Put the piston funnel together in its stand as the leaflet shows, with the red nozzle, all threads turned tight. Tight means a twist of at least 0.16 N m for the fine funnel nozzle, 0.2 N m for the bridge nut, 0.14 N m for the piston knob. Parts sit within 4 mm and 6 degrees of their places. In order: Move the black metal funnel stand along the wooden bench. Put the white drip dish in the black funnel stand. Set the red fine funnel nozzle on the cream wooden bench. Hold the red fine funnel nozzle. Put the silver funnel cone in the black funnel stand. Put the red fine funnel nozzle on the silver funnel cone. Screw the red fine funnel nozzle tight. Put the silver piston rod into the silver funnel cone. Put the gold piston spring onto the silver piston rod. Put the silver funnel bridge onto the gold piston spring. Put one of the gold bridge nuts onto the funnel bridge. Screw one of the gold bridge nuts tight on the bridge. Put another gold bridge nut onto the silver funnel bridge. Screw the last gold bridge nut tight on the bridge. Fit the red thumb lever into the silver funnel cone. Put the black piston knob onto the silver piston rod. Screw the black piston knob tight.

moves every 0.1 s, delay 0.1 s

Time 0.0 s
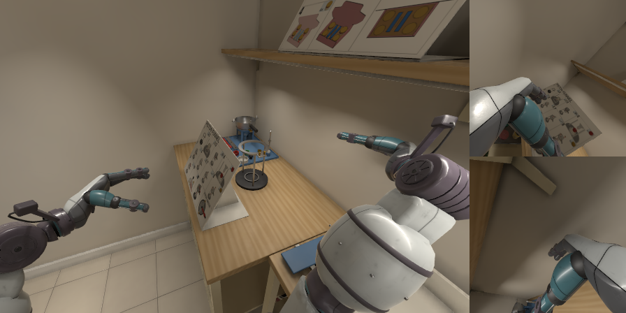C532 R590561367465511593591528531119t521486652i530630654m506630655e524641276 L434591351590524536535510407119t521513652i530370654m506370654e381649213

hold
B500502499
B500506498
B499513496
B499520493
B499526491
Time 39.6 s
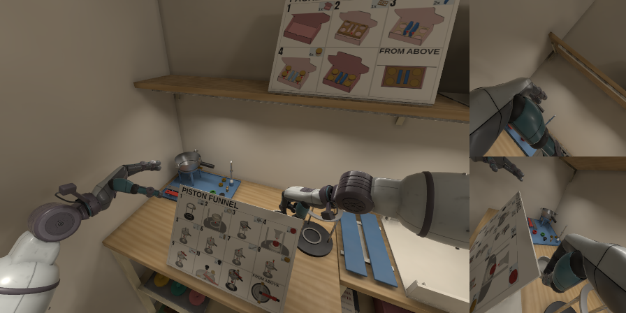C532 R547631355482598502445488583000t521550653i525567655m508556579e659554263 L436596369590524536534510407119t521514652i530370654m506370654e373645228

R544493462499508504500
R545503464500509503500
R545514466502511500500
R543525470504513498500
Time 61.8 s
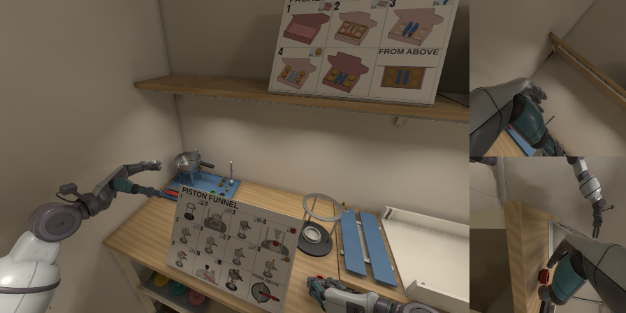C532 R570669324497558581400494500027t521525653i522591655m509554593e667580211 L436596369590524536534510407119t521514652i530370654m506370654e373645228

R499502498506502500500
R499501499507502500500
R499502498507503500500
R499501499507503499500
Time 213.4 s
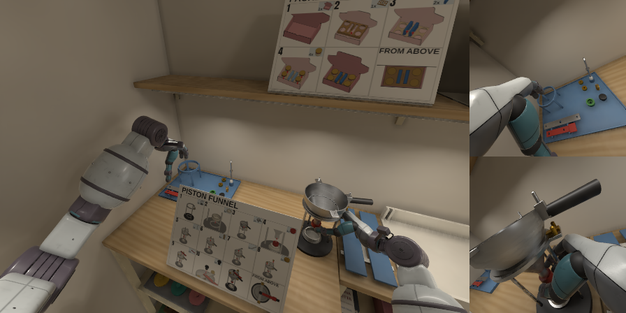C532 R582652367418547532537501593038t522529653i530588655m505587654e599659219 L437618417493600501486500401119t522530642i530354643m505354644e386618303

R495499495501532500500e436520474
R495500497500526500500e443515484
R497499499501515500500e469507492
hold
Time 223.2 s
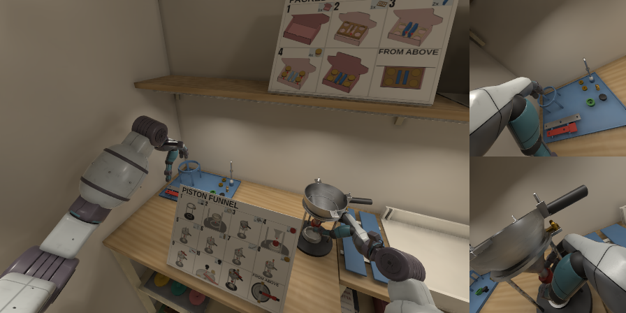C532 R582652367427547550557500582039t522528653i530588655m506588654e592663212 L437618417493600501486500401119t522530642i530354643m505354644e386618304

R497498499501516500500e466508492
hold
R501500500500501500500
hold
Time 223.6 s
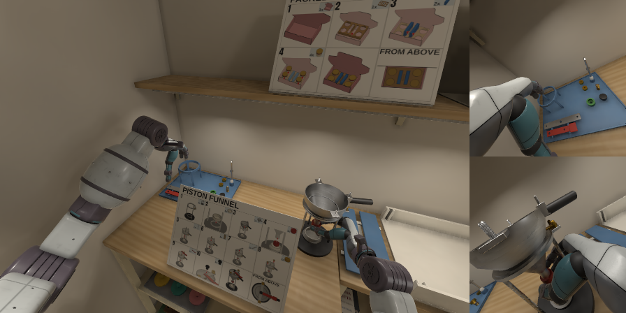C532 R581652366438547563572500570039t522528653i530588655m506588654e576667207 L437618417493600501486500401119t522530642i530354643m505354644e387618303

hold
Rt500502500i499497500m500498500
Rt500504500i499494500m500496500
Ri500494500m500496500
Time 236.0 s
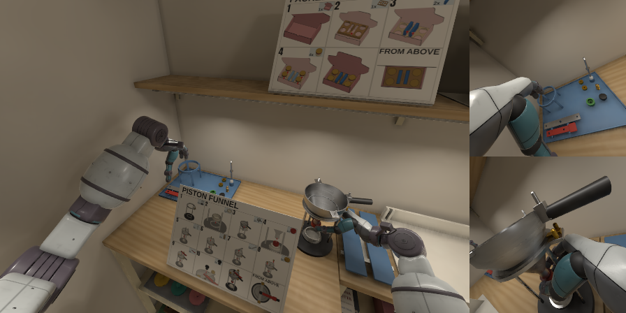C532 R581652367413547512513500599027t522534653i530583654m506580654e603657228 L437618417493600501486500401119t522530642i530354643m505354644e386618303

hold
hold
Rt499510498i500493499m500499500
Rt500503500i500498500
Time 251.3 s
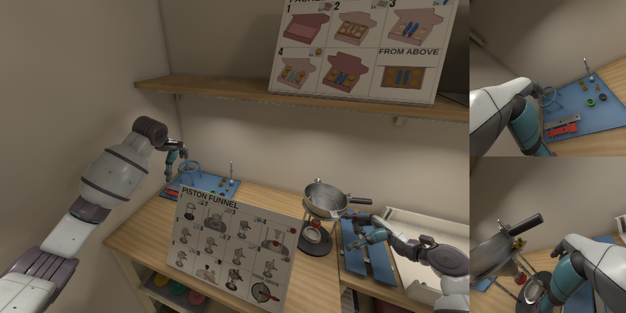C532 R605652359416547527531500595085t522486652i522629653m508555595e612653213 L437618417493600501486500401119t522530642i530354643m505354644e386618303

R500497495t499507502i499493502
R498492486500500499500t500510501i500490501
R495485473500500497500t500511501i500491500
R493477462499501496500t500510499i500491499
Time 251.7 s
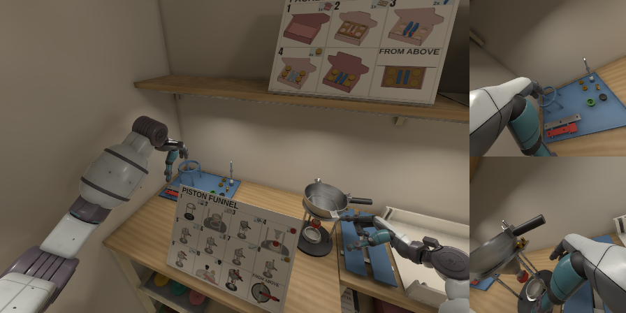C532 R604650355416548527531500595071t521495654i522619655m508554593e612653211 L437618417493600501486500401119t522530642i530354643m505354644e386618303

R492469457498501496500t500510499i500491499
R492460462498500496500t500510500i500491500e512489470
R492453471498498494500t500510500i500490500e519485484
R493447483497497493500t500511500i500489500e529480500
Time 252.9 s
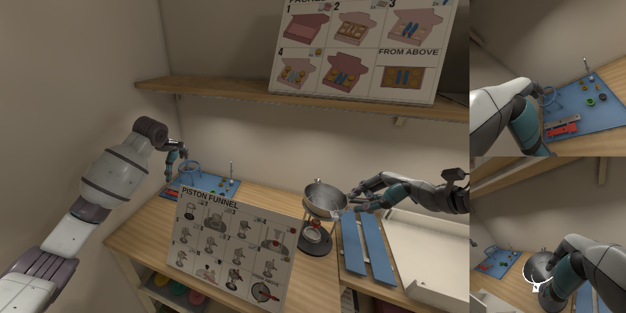C532 R588601349433573515526503596016t521531653i523581655m508554593e642627220 L437618417493600501486500401119t522530642i530354643m505354644e386618303

R461508542500502496500t501505499i501493499m500500498e483507552
R460511542500503496500t501500500i500499500m501500500
R460511543500503496500t500504500i500499500
R460510543500502496500t500501500i500499500m500500501
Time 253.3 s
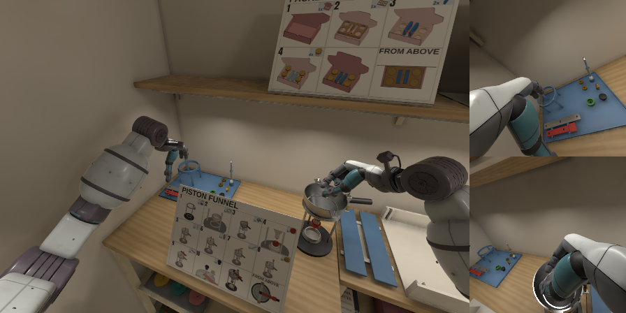C532 R573604366438577516529503596010t522535653i524577654m509554592e637628242 L437618417493600501486500401119t522530642i530354643m505354644e386618303

R460511543500502496500t500509498i501490498m500500498
R460512542500502496500t500501500i500501500m499500500
R460511542501502497500t500502500i500501500
R466509537501502497500t500498501i499506501m500500501
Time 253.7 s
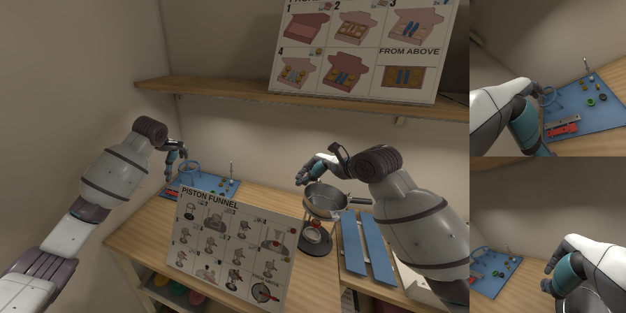C532 R558608383443580516531503595004t522539652i524574654m508554592e626629261 L437618417493600501486500401119t522530642i530354643m505354644e386618303

R474507527
R485504516501501498500
R493503506
hold
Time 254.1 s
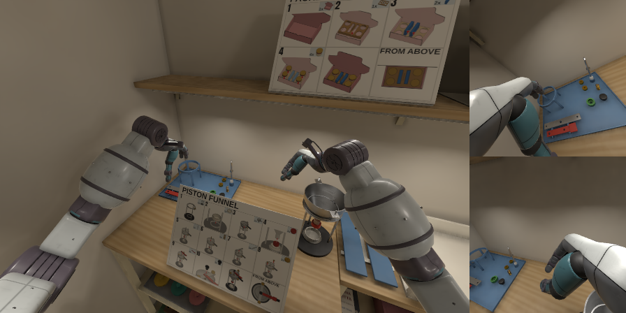C532 R549611393446582517532501595007t522538653i523578654m509554593e617630273 L437618417493600501486500401119t522530642i530354643m505354644e387618303

hold
hold
R499500501e507494500
Re520482500
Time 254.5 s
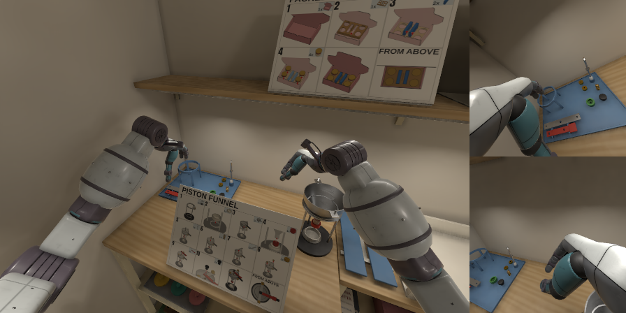C532 R549611393445582518533501594007t522538653i523578655m509554593e616630273 L437618417493600501486500401119t522530642i530354643m505354644e386618303

Re530472499
R502500499e532469498
Re531468499
Re529467499
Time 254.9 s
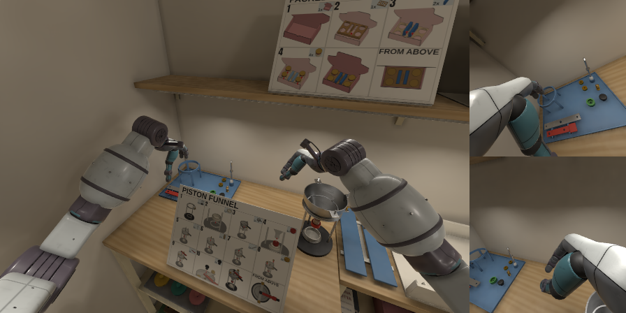C532 R548611394446582518533501594007t522538653i523578655m509554593e626621273 L437618417493600501486500401119t522530642i530354643m505354644e386618303

Re527466500
Re524465500
R501501500499500501500e522466500
Re520467501
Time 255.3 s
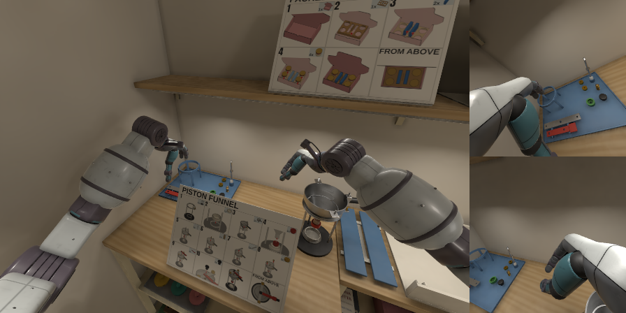C532 R548611394446582518533501595007t522538653i523578655m509554593e637607273 L437618417493600501486500401119t522530642i530354643m505354644e386618303

Re518467501
R501500500e516468501
Re513469501
hold
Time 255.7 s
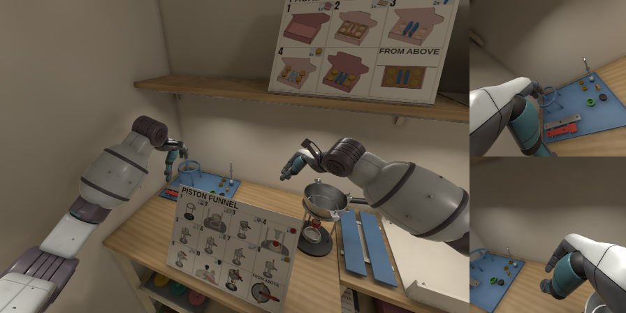C532 R548611394445582518533501595007t522538653i523578655m509554593e644594273 L437618417493600501486500401119t522530642i530354643m505354644e386618303

hold
hold
hold
hold
R494501506500501499500
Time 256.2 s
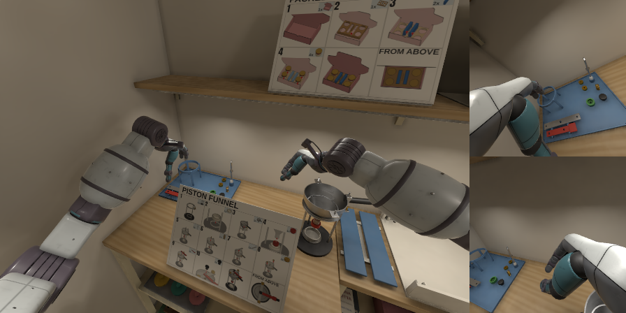C532 R549611394445582517533502595007t522538653i523578655m509554593e646589274 L437618417493600501486500401119t522530642i530354643m505354644e386618303

R486503515e487502518
R474507527500501498500e475505531
R467510537499502496500e465507540
R461511542499502496500e458507545
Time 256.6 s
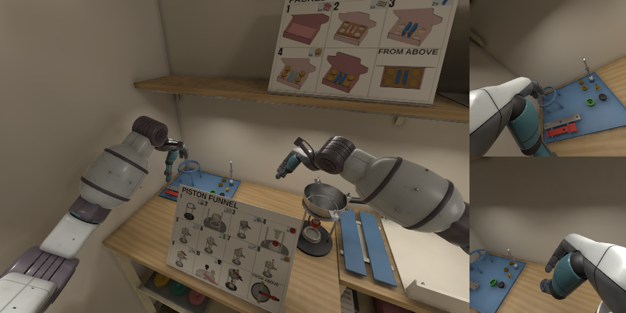C532 R543612400446582518534501594007t522538653i523578655m509554593e641591281 L437618417493600501486500401119t522530642i530354643m505354644e386618304

R460511543500502496500e455505544
R461510542500502496500e453503541
R461509542500502495500e451501539
R461509543500503495500e449499538
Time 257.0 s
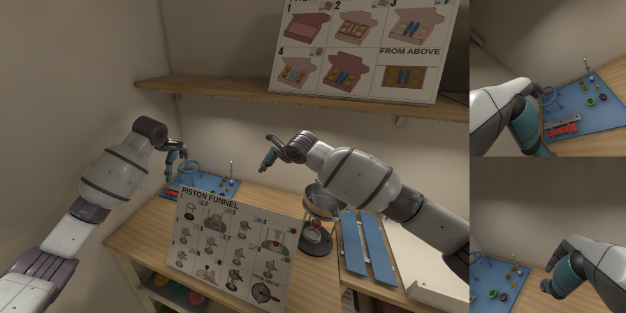C532 R528617416451586517536501593007t522538653i523578655m509554593e624593298 L437618417493600501486500401119t522530642i530354643m505354644e386618303

R460513543500503495500e447498535
R460511543501503496500e446496532
R461510542501502496500e444493529
R464513537501502496500e445494525
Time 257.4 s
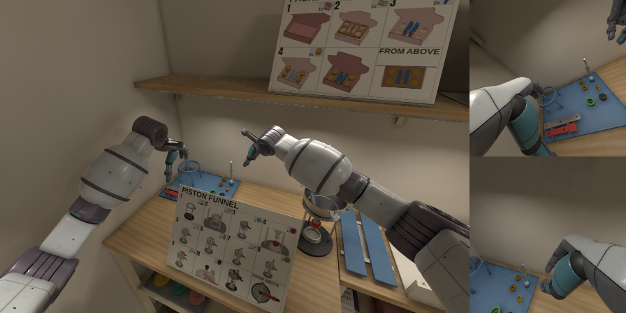C532 R512621434457588518538500592007t522538653i523578655m509554593e602591313 L437618417493600501486500401119t522530642i530354643m505354644e386618303

R467516532501502497500e449496520
R473517523501502498500e461500513
R481517514
R489513507
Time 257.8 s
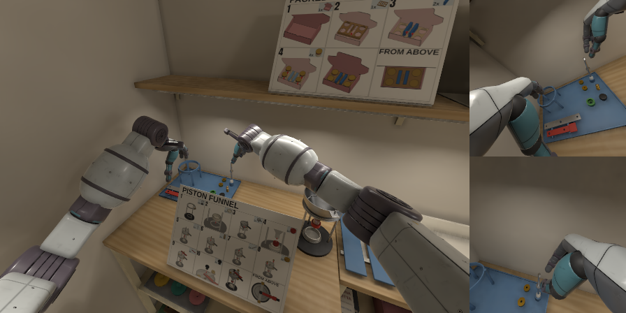C532 R499627447461590518540499592007t522538653i523578655m509554593e582589322 L437618417493600501486500401119t522530642i530354643m505354644e387618303

R495506503
R499503501
hold
hold
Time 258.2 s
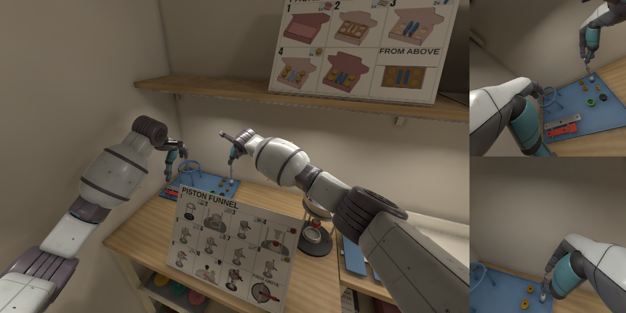C532 R496631449461590519540498591007t522538653i523578655m509554593e577590322 L437618417493600501486500401119t522530642i530354643m505354644e386618303

hold
R500503502
R500506503500500499500
R500511503
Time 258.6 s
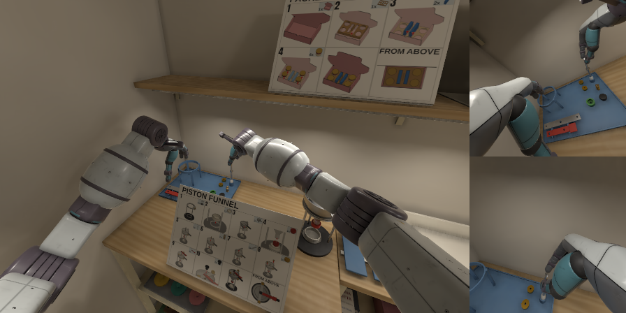C532 R496631449461590519540498591007t522538653i523578655m509554593e577590322 L437618417493600501486500401119t522530642i530354643m505354644e386618303

R500513502500499499500
R501513501
R501508501
hold
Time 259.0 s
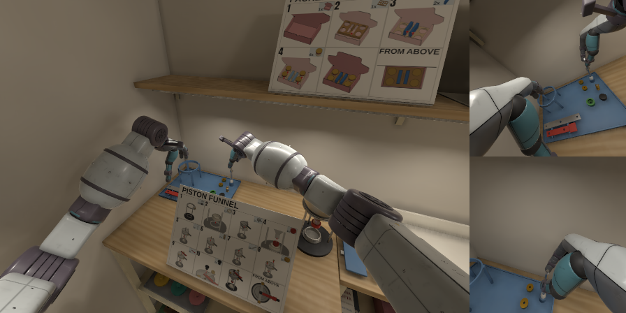C532 R496636450462591518540498592007t522538653i523578655m509554593e576592322 L437618417493600501486500401119t522530642i530354643m505354644e386618303

R500501500
hold
hold
Rt500502500
Rt500505500i501497500
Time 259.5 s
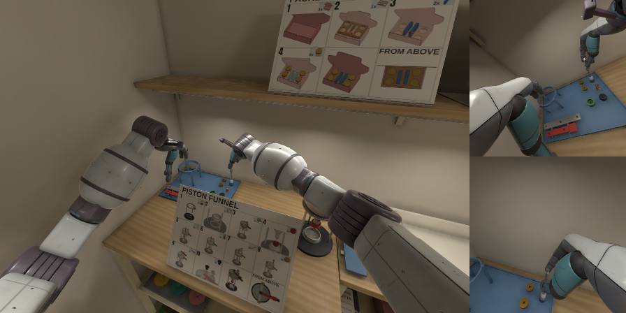C532 R496637450462591518540498592007t522538653i523578655m509554593e575592322 L437618417493600501486500401119t522530642i530354643m505354644e386618303

hold
R500500499t499504500i500496500
Rt500504500i500497500
Rt500504500i500497500
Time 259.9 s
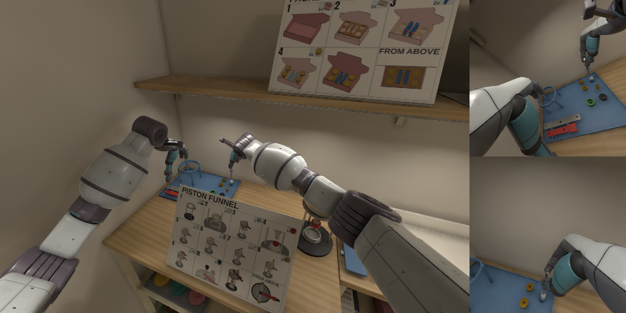C532 R496637450462591518540498592001t521543653i524574655m509554593e575592322 L437618417493600501486500401119t522530642i530354643m505354644e386618303

Rt500504500i500496500
Rt500504500
Rt500500499i500500499
Rt500504499i500497499m500500498
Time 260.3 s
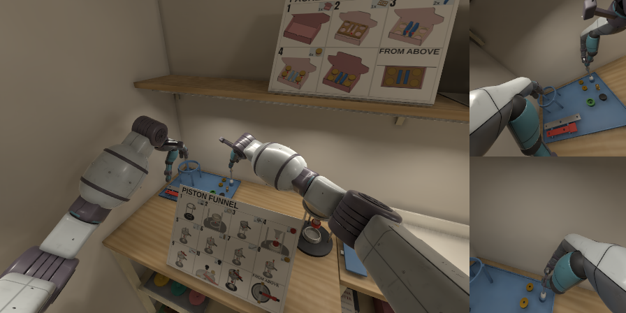C532 R496637450462591519540498592000t522546654i524572655m509554593e575592322 L437618417493600501486500401119t522530642i530354643m505354644e386618303

Rm500499496
hold
Rt500504499i500496499m500500496
Ri501495499m500500496
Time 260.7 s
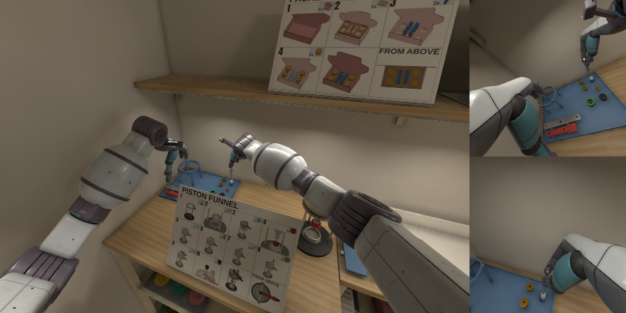C532 R496637450462591518540498592000t522547653i524572655m509553589e575592322 L437618417493600501486500401119t522530642i530354643m505354644e386618303

Rm500500496
Rm500500497
hold
hold
Rm500501499
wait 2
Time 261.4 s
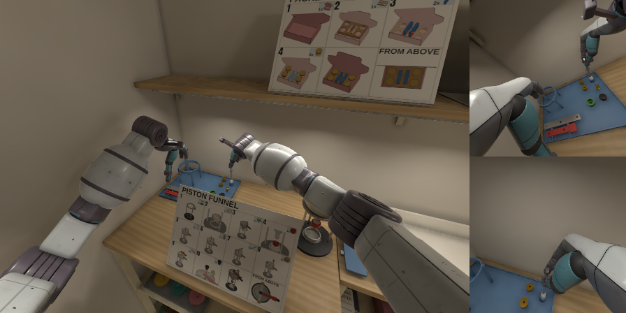C532 R496637450462591518540498592000t521547653i524571655m509555583e575592322 L437618417493600501486500401119t522530642i530354643m505354644e386618303

hold
R500497500
R500492500
R500484501
R500480500e503489503
R500482500e503489503
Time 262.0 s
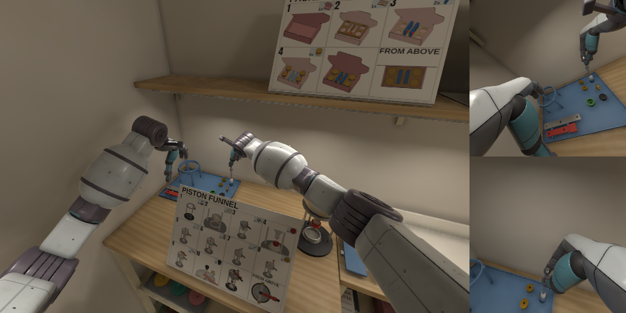C532 R496634450462591519540498592000t521547653i524571655m509555583e576591322 L437618417493600501486500401119t522530642i530354643m505354644e386618303

R500488500
R500495500
hold
hold
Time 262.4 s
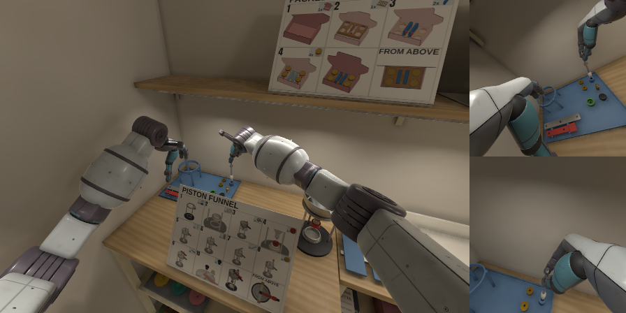C532 R496629450462591518540498592000t521547653i524571655m509555583e577588323 L437618417493600501486500401119t522530642i530354643m505354644e386618303

hold
R504496493t501505499
R510490486500501500500
R519482476500502500500
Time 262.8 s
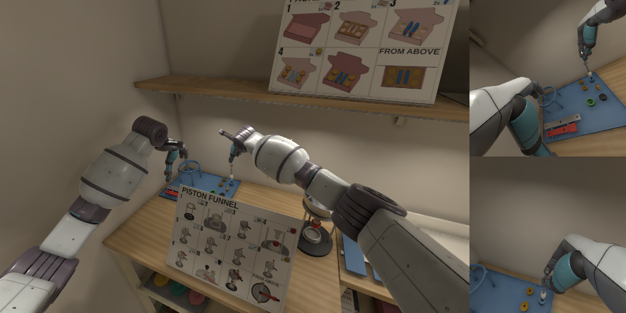C532 R496628450462591518540498592000t521547653i524571655m509555583e578588323 L437618417493600501486500401119t522530642i530354643m505354644e386618303

R526476468500502500500
R530473462500502500500e547497484
R531473461e547495483
R530472461499502500500e544494482
